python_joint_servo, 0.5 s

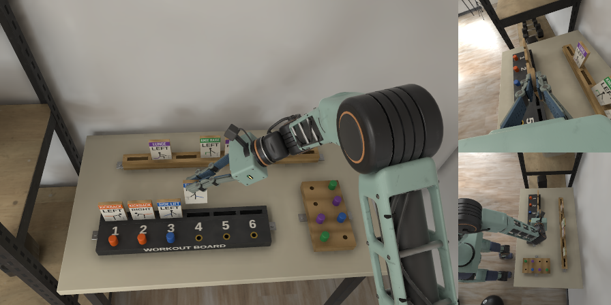R joints -15 41 -8 107 -101 -58 -141, 505 295 975, 2 79 -61, 100 -2 1, 9. Torso joints 396. Base. Camera 8 281 1757, 60 -8 -80, -8 -100 3
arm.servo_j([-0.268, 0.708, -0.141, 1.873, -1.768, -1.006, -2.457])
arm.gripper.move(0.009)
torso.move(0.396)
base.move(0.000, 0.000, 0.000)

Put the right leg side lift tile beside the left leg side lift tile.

arm.servo_j([-0.259, 0.734, -0.127, 1.923, -1.735, -0.985, -2.534])
arm.gripper.move(0.000)
